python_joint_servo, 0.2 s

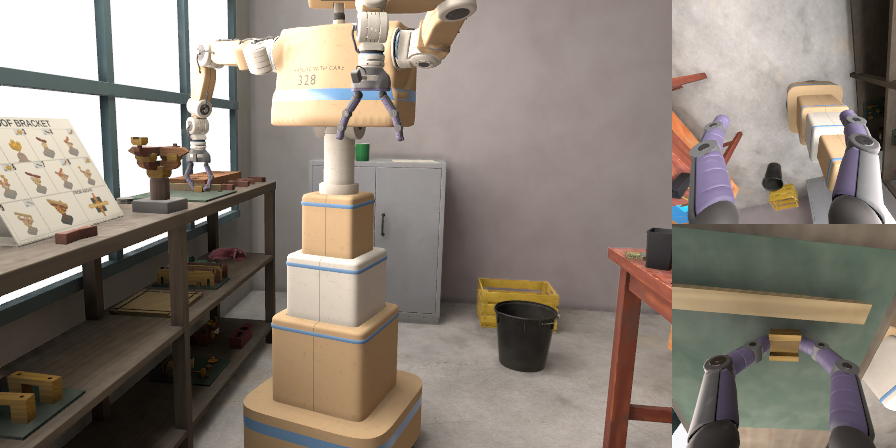R joints 58 112 -147 88 -2 14 -38, -91 -644 846, 1 0 -100, -33 95 0, 28, tips 0 -22 146, 0 23 146. L joints 109 34 -106 96 -84 15 -119, 410 273 1066, 0 0 -100, 0 -100 0, 126, tips 0 75 146, 0 -74 147. Torso joints 593. Base. Camera 1616 779 1078, -89 -43 -17, -44 90 1
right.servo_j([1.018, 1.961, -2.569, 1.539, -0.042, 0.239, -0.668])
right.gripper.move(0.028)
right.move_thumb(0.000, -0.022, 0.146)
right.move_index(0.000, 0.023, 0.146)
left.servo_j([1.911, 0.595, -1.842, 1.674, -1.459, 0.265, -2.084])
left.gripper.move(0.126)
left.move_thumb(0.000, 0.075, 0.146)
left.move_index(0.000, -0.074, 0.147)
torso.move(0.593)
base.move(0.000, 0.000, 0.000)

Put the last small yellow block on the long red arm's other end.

right.servo_j([0.978, 1.979, -2.522, 1.561, -0.055, 0.239, -0.674])
right.gripper.move(0.012)
right.move_thumb(0.000, 0.010, 0.130)
right.move_index(0.000, -0.022, 0.120)
